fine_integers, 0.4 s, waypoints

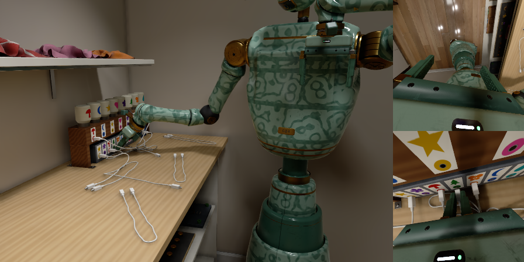R 295 -705 36, 22 -60 -77, -94 -35 0, 11. L 294 141 359, 0 0 -100, 0 -100 0, 110. Base. Camera 1195 317 412, -81 -54 -22, -56 83 0
29547,-70467,3585,21603,-15035,7843,1070,29445,14121,35858,31414,27,-9,11000,0,0,0

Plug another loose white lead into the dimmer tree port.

30098,-71873,3579,21539,-15029,7901,0,29461,14119,35851,31417,29,-10,11000,-13,31,1
